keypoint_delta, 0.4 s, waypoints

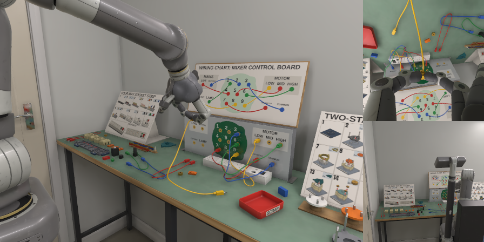R 38 167 786, 24 84 49, -72 -18 67, 4, tips 0 -16 158, 30 126 156, 0 12 160, -30 126 155. Base. Camera 416, 0 22 98, 100 1 0

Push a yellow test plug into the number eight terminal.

R532569574511497493517502487t500514490i500500500m500479486r500500500 B500500500
